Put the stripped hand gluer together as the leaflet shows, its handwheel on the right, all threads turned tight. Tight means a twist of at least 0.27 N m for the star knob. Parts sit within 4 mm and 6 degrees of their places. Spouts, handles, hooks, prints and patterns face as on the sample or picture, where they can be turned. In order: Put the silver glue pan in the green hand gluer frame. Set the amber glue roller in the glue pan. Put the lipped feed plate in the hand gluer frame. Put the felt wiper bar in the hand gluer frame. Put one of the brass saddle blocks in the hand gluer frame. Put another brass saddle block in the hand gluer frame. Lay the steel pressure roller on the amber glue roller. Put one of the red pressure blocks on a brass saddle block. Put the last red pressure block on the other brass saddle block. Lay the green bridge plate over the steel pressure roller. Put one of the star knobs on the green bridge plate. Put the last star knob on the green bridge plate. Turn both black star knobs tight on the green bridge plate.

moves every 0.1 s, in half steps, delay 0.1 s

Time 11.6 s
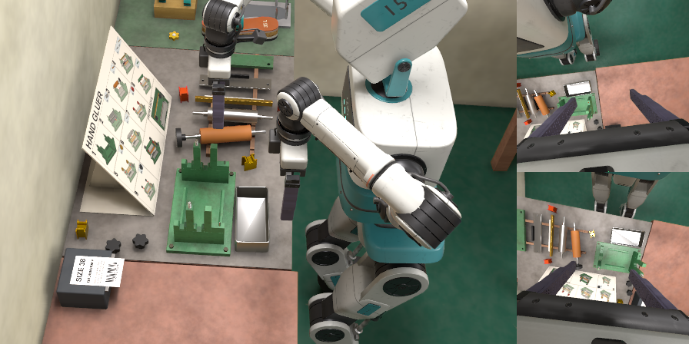C552 R496822553500600500500500400128e529767619 L532804479500600500500500400128e585748427

hold
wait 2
L499500494500496500500
L497500486502490502500
L496502480504484502500
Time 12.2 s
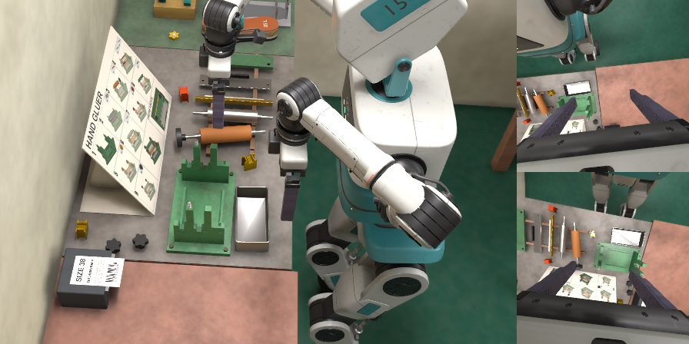C552 R496822553500600500500500400128e529767619 L532804478500600500503500400128e586748427

L497504472506478503500
L497504464508472505500e528522477
L496506457508466505500
L496512453510462503500
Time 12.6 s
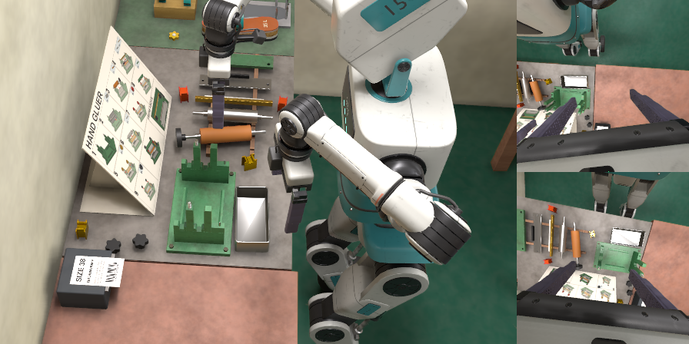C552 R496822553500600500500500400128e529767619 L531805470496600506525507403128e592754421

L499518452512458501500
L499524452514456501500e531546465
L498530454516454500500e531552467
L498536458518452498500
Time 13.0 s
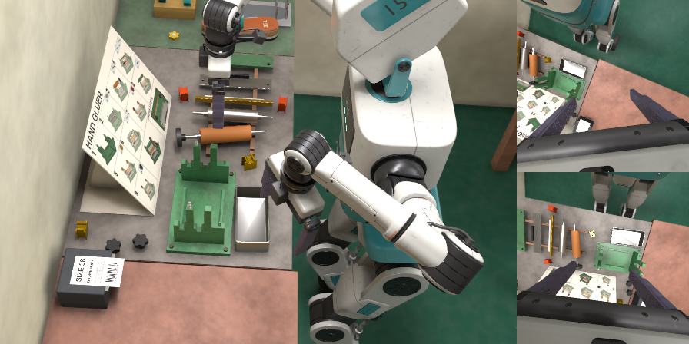C552 R496822552500600500500500400128e529767619 L531809461492599514552516416128e597762414

L497544466519454494500
L496552476521456492500
L493558487521456488500
L490560501519460486500e486574475
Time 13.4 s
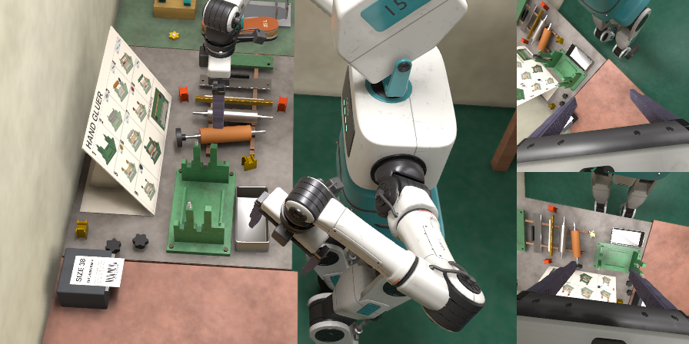C552 R496822552500600500500500400128e529767619 L530821454490595529581524447128e600782404

L488562517520464484500e472586475
L487564531518468482500e460582482
L486562543516472479500e451574487
L485558557512478479500e442574494
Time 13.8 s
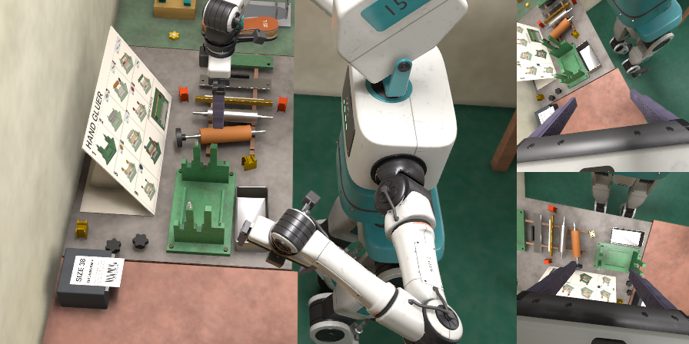C552 R496822552500600500500500400128e529767619 L527833459494592539594519471128e595796400

Re500498498 L486552567508482481500e430564501
L487548573504484480500e423550509
L491542575498488484500e418536516
L495538576493490485500e422526519
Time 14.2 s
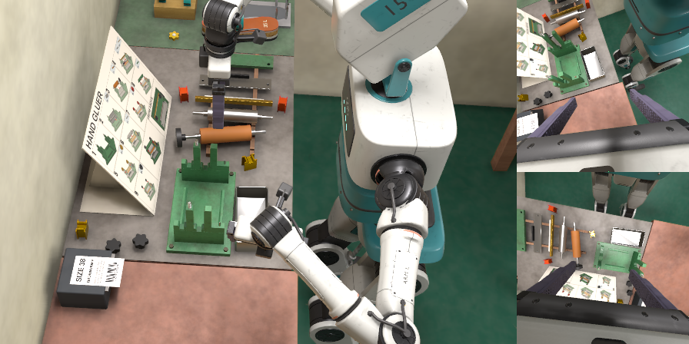C552 R496822552500600500500500400128e529766619 L524845474502590543599505484128e580810401

L499534572491492487500e419514526
L502532566487494489500e421504529
L504528561483494492500e423492533
L507524553480494496500e428482535
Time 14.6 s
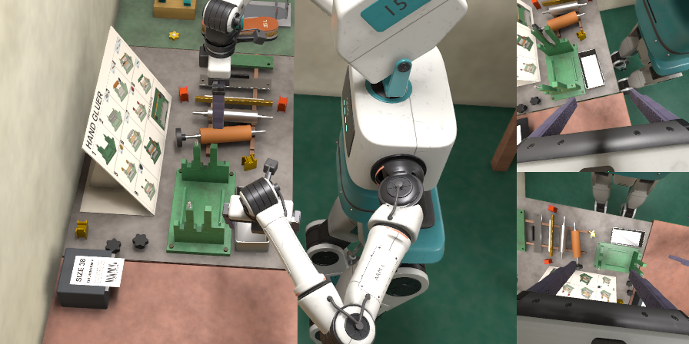C552 R496822553500600500500500400128e529767619 L524853490509593535599494490128e561814407

L506524543480494498500e436478536
L505522533480494502500e444476535
L506520525480494504500e453468532
L504518518482494504500e461468532
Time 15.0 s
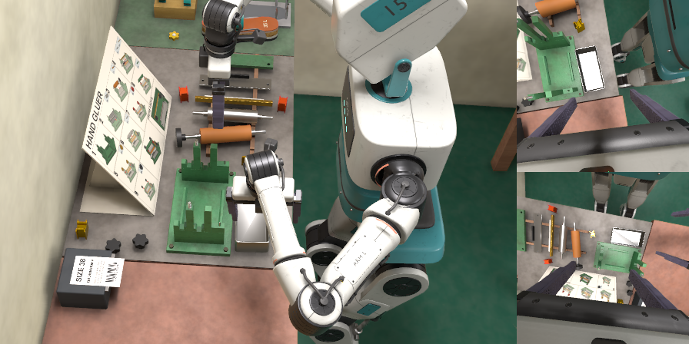C552 R496822553500600500500500400128e529767619 L525858499508598519600493496128e546809415

L501516512483496506500e467470529
L501514506483496506500e471472527
L500510504485496507500e475474526
L500508502489496505500e482482522
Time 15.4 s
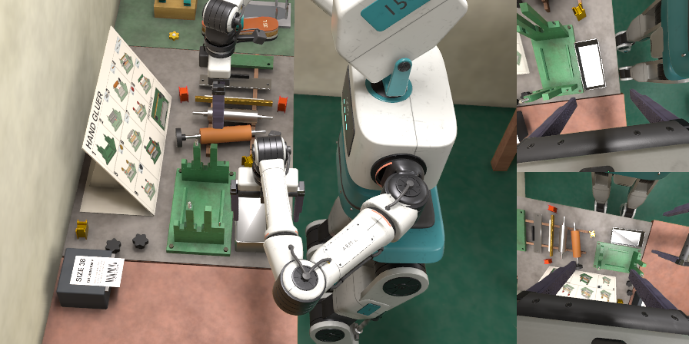C552 R496822553500600500500500400128e529766619 L526861501503600506600497500128e538802423

L498506500492496503500e489482513
L498504498494498503500
L500502500
hold
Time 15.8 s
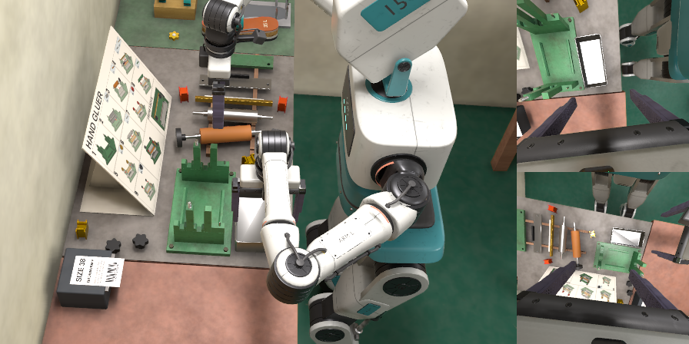C552 R496822553500600500500500400128e529766619 L526863501500600500600500502128e535799426

hold
R501518514500498500460
R501538528500496500460
R502564544500496500460
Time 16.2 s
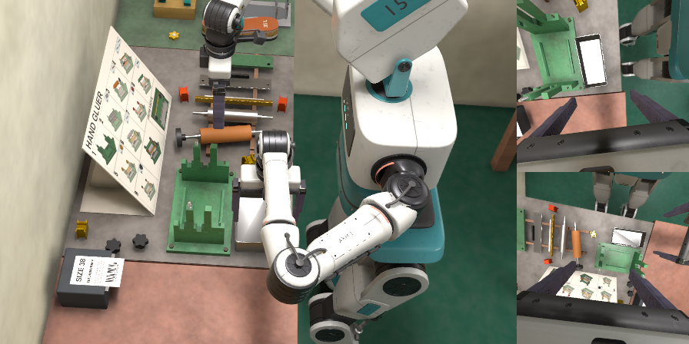C552 R496825555500600500502500400128e529767620 L526863501500600500600500502128e534799426

R503582553500494502500
R505590557500492502460
R505590557500492500476 L500502502500500500482
R503590557500494500500e513540551 L495514514
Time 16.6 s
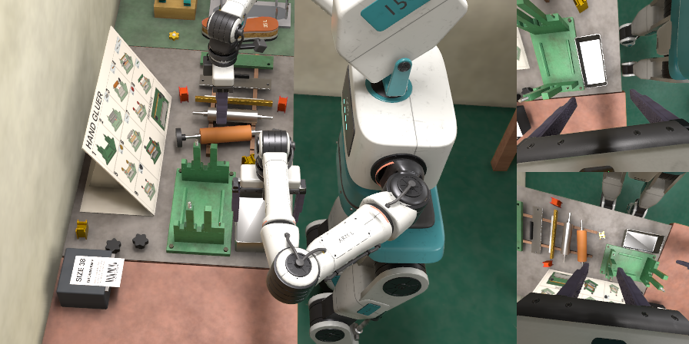C552 R497843566499600500507500400064e529776633 L526863501500600500600500502128e534799426

R503590557500494500500e516538548 L489532529
R503590557500494502500e516542544 L485552547
R503592555500494502500 L480566562
R505592555500492500500 L478572566
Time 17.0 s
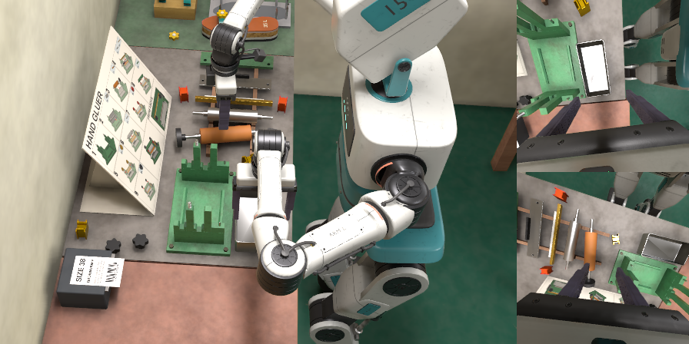C552 R497863579498600500511500401064e533785644 L523872509500600500600500502110e529802432

R505586553502492500500 L480568564
R502566542 L485554551
R502544526500498502500 L489536533
R501522512 L494516516
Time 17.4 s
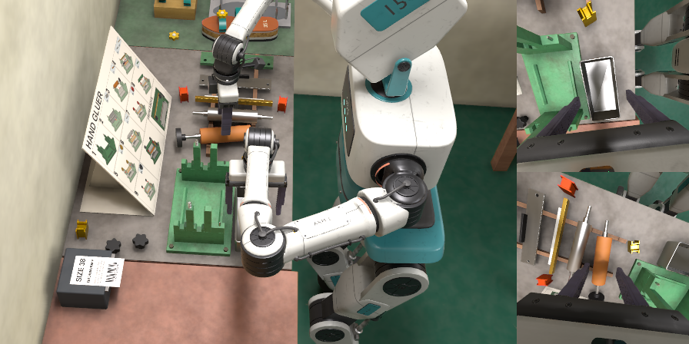C552 R498880589498600500516500401064e537795651 L519885522500600499600500502110e521810446

L498504504
hold
L500500500
hold
hold
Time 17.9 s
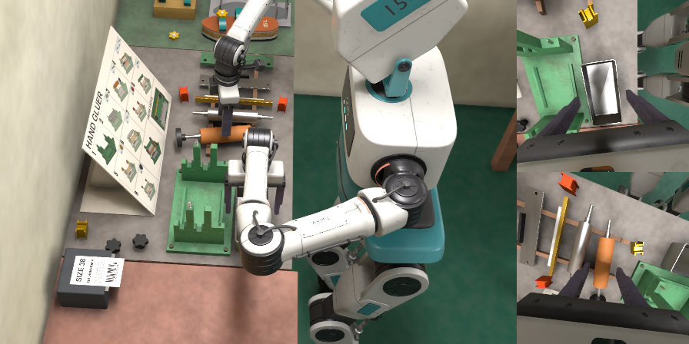C552 R498882590498600500516500401064e538796653 L519886523500600500600500502110e521811448

L502522498
L502542496
L500542498
L500530500
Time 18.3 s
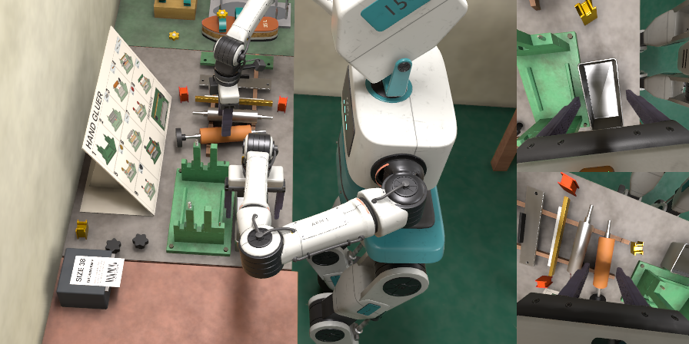C552 R498882590498600500516500401064e538796653 L519892522500600500600500502110e521814448

L500516500
hold
hold
L500498500500500500460
L500498500500500500460
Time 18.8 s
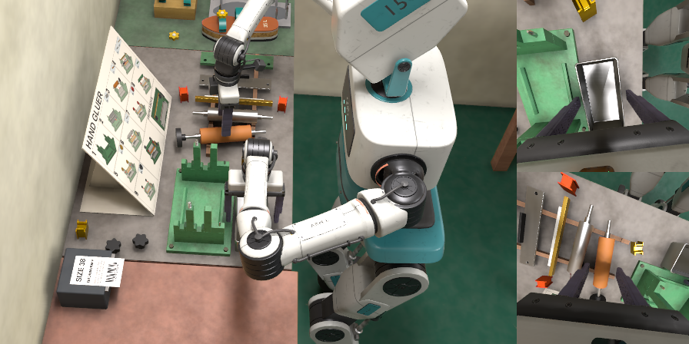C552 R498882590498600500516500401064e538796652 L519895523500600500600500502110e521816448

L500500500500500500460
L500500500500500500460
L500500500500500500490
L500500500500500500490
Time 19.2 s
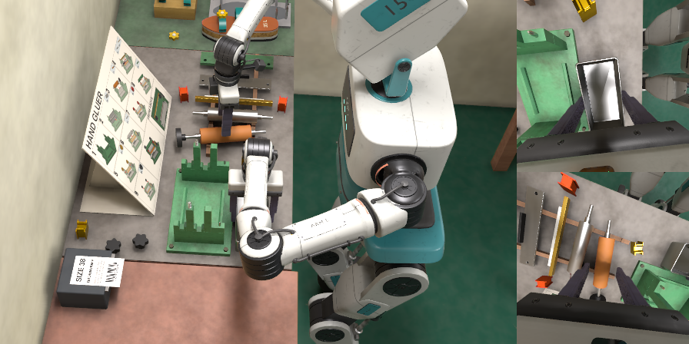C552 R498882590498600500516500401064e538796652 L519895523500600500600500502084e521816448

L500500500500500500490
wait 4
L500482500
L496458502
L486422503e496450502
L475390506
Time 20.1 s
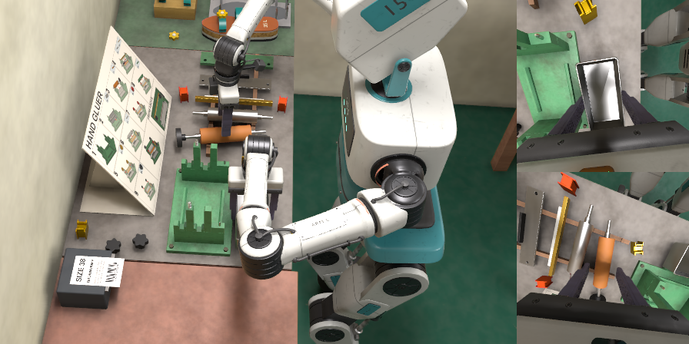C552 R498882590498600500516500401064e538796652 L519891523500600500600500502084e521814448

L465380509
L459384510500502500500
L451388511500504500500
L440396514
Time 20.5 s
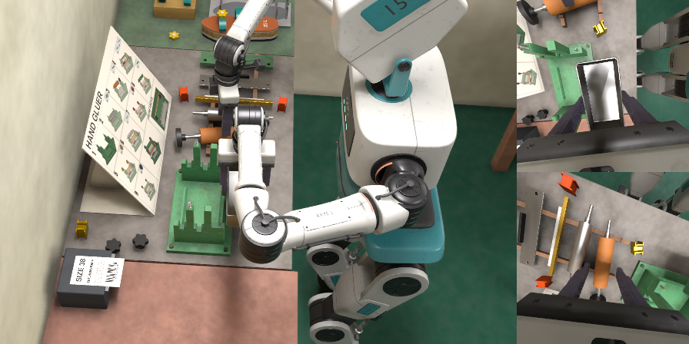C552 R498882590498600500516500401064e538796652 L510863525500600500600500501084e520797451

L418420520500504500500
L401452523
L418496520500504502500
L445530513
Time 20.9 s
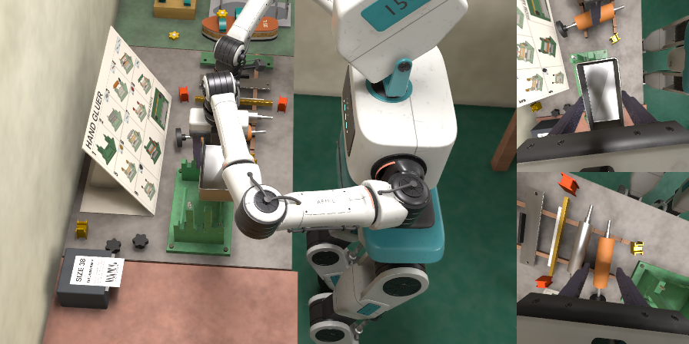C552 R498882590498600500516500401064e538796652 L494848529501600500600499499084e518792459

L471532505
L490520501
hold
hold
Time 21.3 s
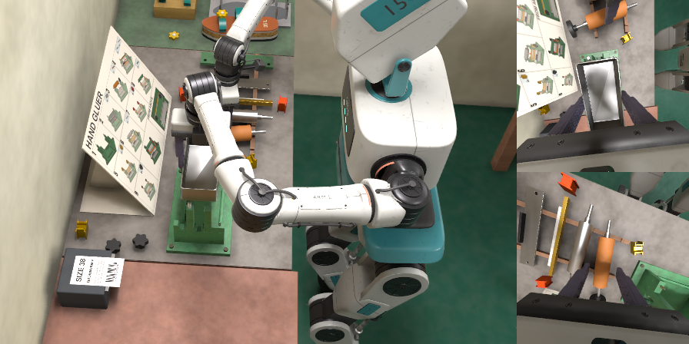C552 R498882590498600500516500401064e538796652 L486853530500600500600500497084e517795462

hold
L502506500
L502514500
L502516500
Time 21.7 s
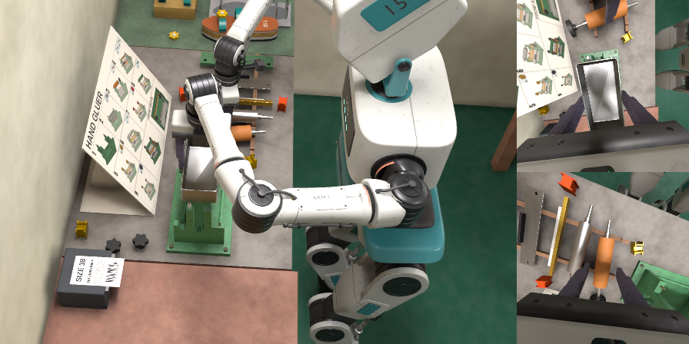C552 R498882590498600500516500401064e538796652 L487854530500600500600500497084e517795462

L502514500
hold
hold
hold
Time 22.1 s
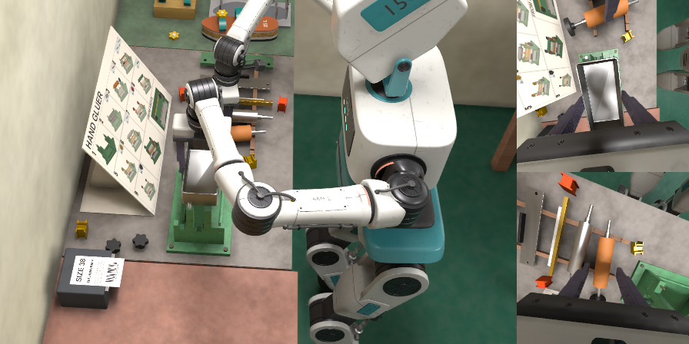C552 R498882590498600500516500401064e538796653 L487857530500600500600500498084e517797462

L500520500
L500546500
L500566500
L498578498
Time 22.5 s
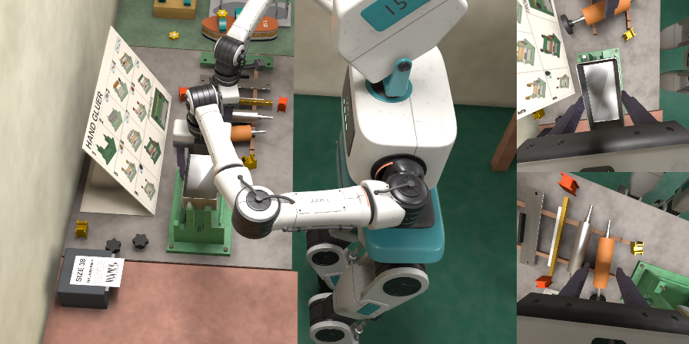C552 R498882590498600500516500401064e538796653 L487866530500600500600500497084e517801461

L500584500
L500582500
L500574500
L500562500
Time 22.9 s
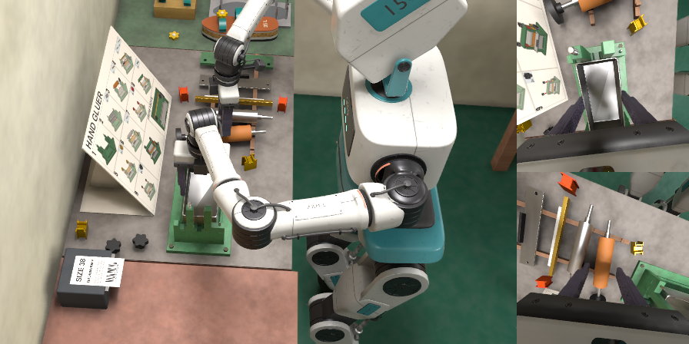C552 R498882590498600500516500401064e538796653 L487885530500600500600500498084e517811461

L500546500
L502530500
L500514502
L500502500
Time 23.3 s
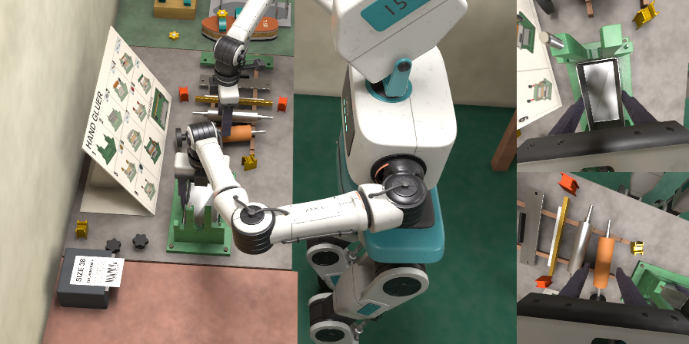C552 R498882590497600500516500401064e538796652 L487892530500600500600500498084e517814462

hold
hold
R500520500 L502504500500500500514
R500538500
R500544500e491512491
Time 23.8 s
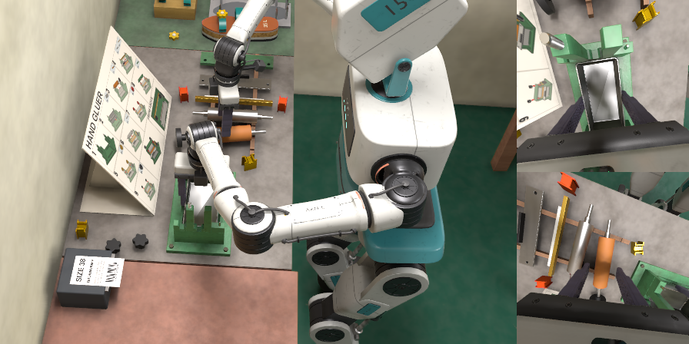C552 R498884590498600500516500401064e537797652 L487892530500600500600500498084e517814462

R500544500
R500534500
R500524500
R500512500
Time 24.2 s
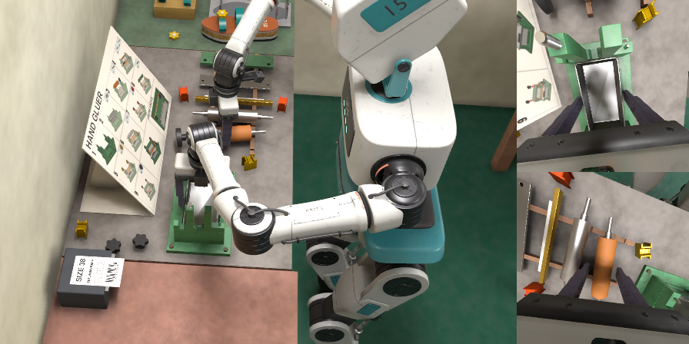C552 R498893590498600500516500401064e536800651 L487892530500600500600500498098e517815462

hold
hold
R500500500500498500460
R500500500500500500460
R500500500500500500460
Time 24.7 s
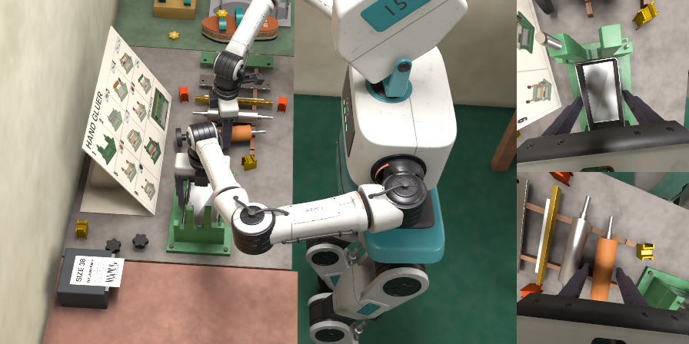C552 R498895590498600500516500401060e535801651 L487892530500600500600500498098e517815462

R500500500500500500460
R500500500500500500460
R500500500500500500490
R500500500500500500490
R500500500500500500490
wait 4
L498476500
R500496500 L494450495500496500500
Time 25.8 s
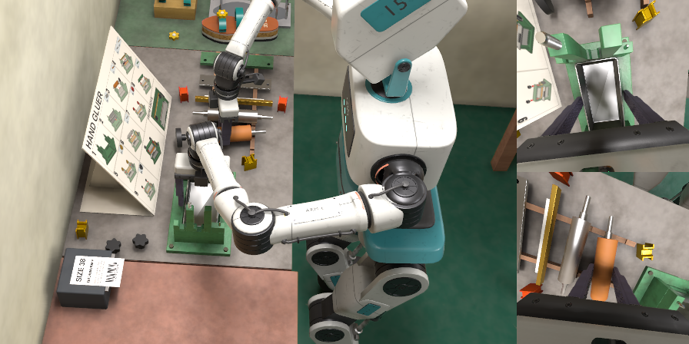C552 R498895590497600500516500401043e535801651 L487892530500600500600500498098e517815462

R500482500 L468440481500480500500
R500458496500502500500 L439442462500462500463
R496422480500516500500 L419462446500448500500
R492394461500534500500 L410484433500438500500
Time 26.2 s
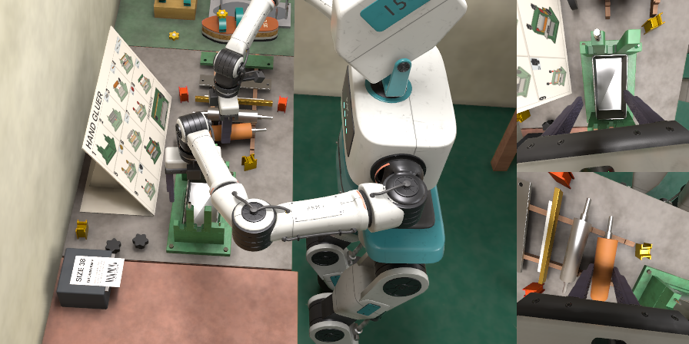C552 R498891590498600500516500401043e536800651 L480880526500600500599500513098e517809460

R486394438500550500500e476446460 L413496421500432500500
R483404424500564500500e466446440 L422496412500430502500
R484410418500570500500e466450432 L435496401498430502500
R484416416500572502500e471454429 L450494393498430502500
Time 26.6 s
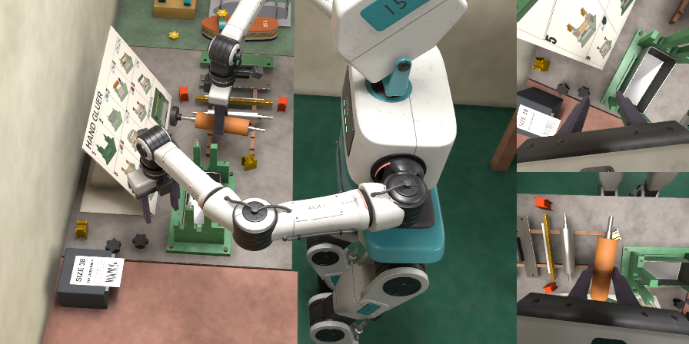C552 R496869578499600501478501402043e531789643 L461878509501600500580499560061e517808460

R484432414498574502500e473458423 L463494388500432502500
R484450412498574502500e476464419 L472494389500438502500
R482466412498574502500e478472416 L482496412500452502500
R482476412498576500500e482478414 L491496443498470502500
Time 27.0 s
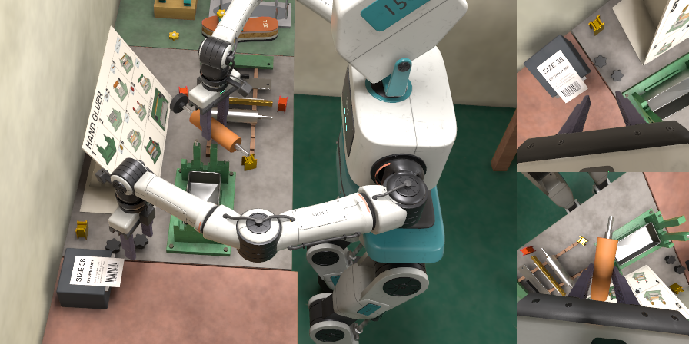C552 R492855558500600501429501430043e524780625 L452877485501600500539499592061e519807452

R482484414498576500500 L497498474498486500500
R484494416500574502500
R487514428500562502500 L500500500
R489528447500546502500
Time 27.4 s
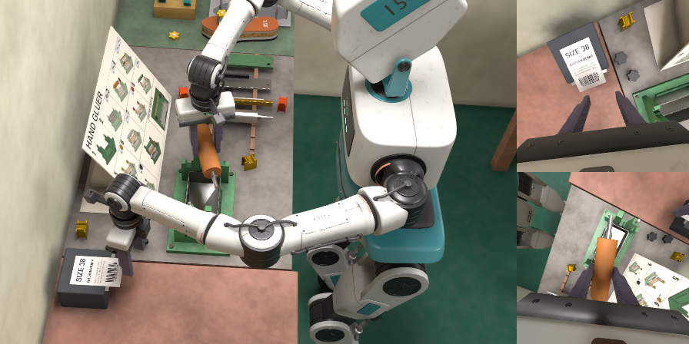C552 R488852539501600501402501481043e521777606 L450876477500600500526500597061e520807450

R495524473500524502500
R499512494
hold
R500498502500500500500
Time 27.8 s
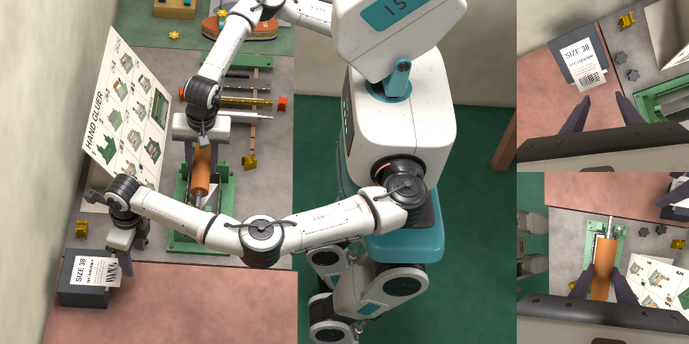C552 R487858531500600500400500503043e519779598 L450876477500600500526500597061e520807450

hold
hold
R502520500
R502546500
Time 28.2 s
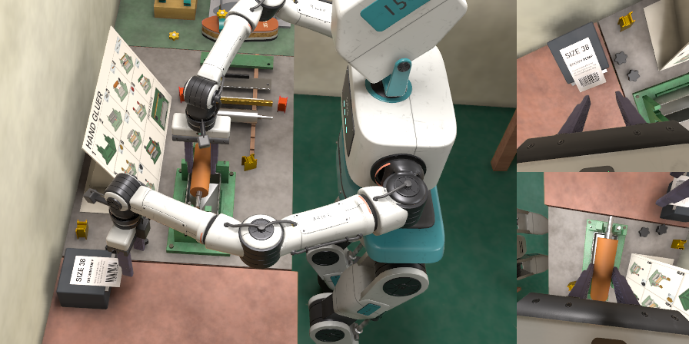C552 R486858531500600500400500503043e519780598 L450876477500600500526500597061e520807450

R500570500
R500580500
R502574500e491534491
R502558500e495524491
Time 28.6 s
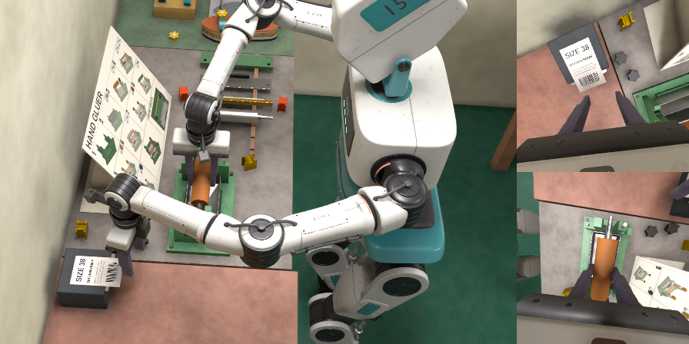C552 R486873531500600500400500503043e517787598 L450876477500600500526500597061e520807450

R500540502e496518496
R500528502e496516496
R500518500e498510496
R502512500e498506496
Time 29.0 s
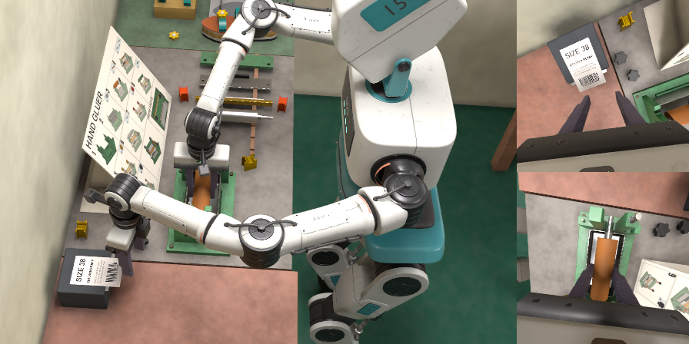C552 R486884532500600500400500503043e516792596 L450876477500600500526500597061e520807450

R500504500e500500498
hold
hold
hold
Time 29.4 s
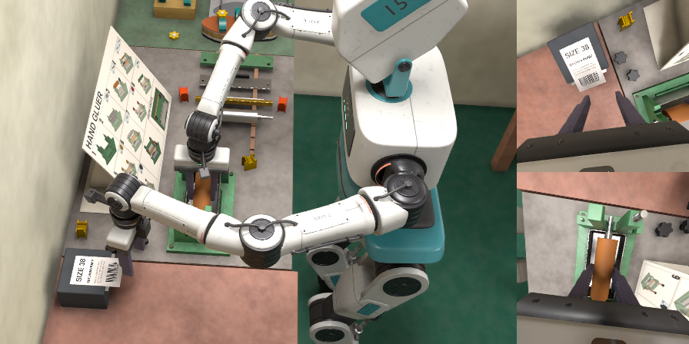C552 R487886531500600500400500503043e516793596 L450876477500600500526500597061e520807450

R500504500500500500510
hold
hold
hold
R502496500
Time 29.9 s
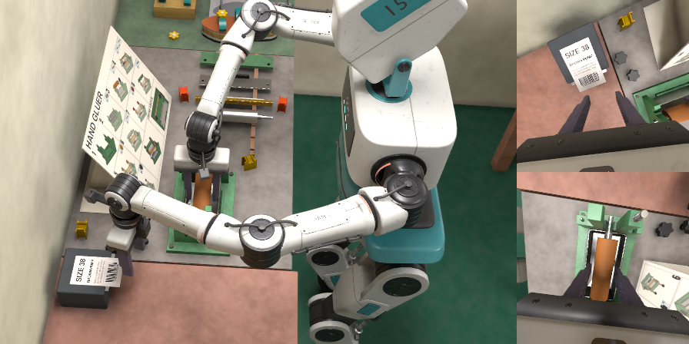C552 R486886531500600500400500503053e516793596 L450876477500600500526500597061e520807450

R502474500
R500448504
R502422520500492500500
R506404539500484500473
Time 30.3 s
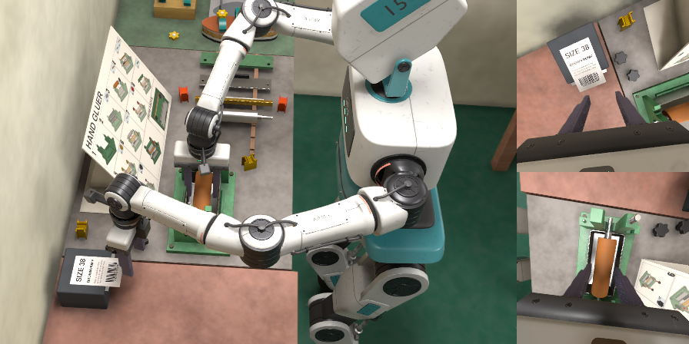C552 R487880532500600500400500503053e516790597 L450876477500600500526500597061e520807450

R510402561500478498500
R512414580502470498500
R513436594500464498500
R514458604500460498500e533480596
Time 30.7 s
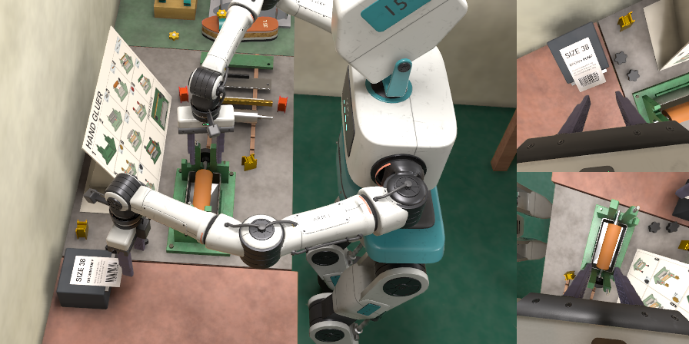C552 R489858547499600500402499482036e522778617 L450876477500600500526500597061e520807450

R515490612502458498500
R517520614502458498500
R517540614502458498500
R517544612502458500500
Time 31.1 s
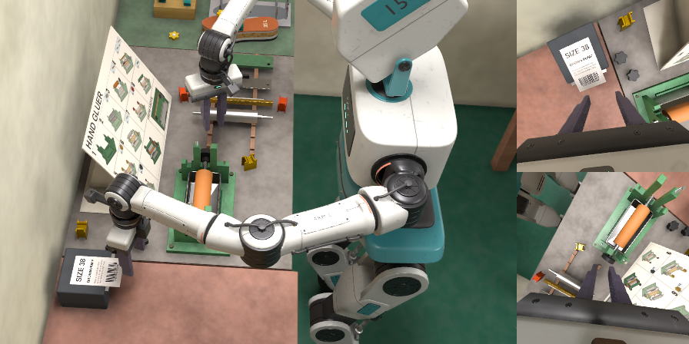C552 R492857569500600500411500455026e529779634 L450876477500600500526500597061e520807450

R518544610500458500500
R518546610500458498500e557532574
R516546610502458498500
R514544608502458500500
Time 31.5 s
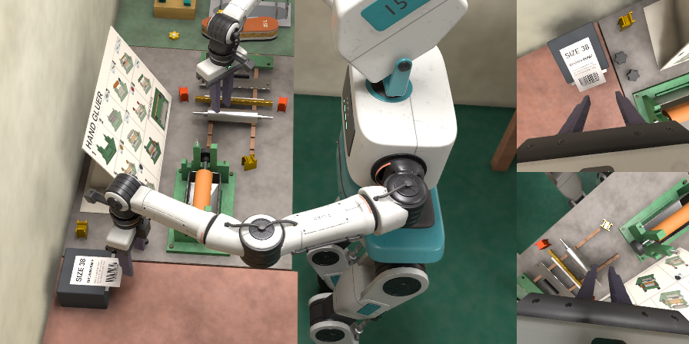C552 R496867594500600499430499429026e541787653 L450876477500600500526500597061e520807450

R516544610502458500500
R518546610502458500500
R516546608502456500500
R516544608502456498500
